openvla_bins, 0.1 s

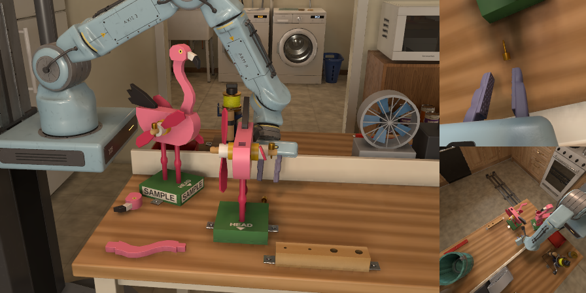R 102 71 1080, -11 98 -14, -97 -8 23, 28. Base. Camera 518, -1 -93 -37

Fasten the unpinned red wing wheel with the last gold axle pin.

127 134 127 128 128 128 98 128 128 128
